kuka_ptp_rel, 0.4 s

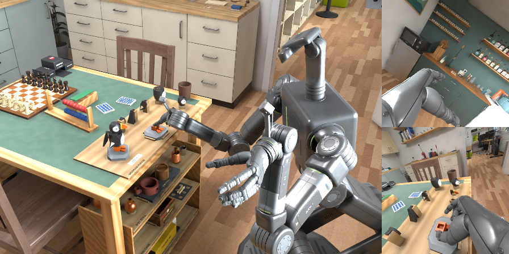R joints 42 1 -4 94 -59 -102 119, 583 -380 377, 63 -44 -63, -56 -83 2, 31, tips 15 15 125, 15 78 125, 6 44 74, -10 41 63, -22 39 57. L joints 64 31 9 131 -11 -108 84, 482 457 728, 97 11 -22, 8 -99 -13, 96, tips 15 12 123, 21 -106 124, 4 -106 125, -13 -107 122, -28 -104 102. Torso joints 174. Base. Camera 627 1133 1295, -11 -84 -53, -99 12 1

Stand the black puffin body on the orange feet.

R: PTP_REL {A1 -2.64, A2 8.55, A3 8.55, A4 8.70, A5 12.06, A6 4.99, A7 -11.47}
R: GRIP(53.3)
R: SET_thumb({thumb_x -0.1, thumb_y -10.1, thumb_z 0.1})
R: SET_index({index_x 0.0, index_y 9.7, index_z 0.0})
R: SET_middle({middle_x 0.0, middle_y 0.0, middle_z 1.0})
R: SET_ring({ring_x 0.1, ring_y -0.1, ring_z 2.4})
R: SET_little({little_x -0.3, little_y -0.1, little_z 1.6})
L: PTP_REL {A1 0.15, A2 0.02, A3 -0.02, A4 -0.09, A5 0.02, A6 -0.02, A7 -0.02}
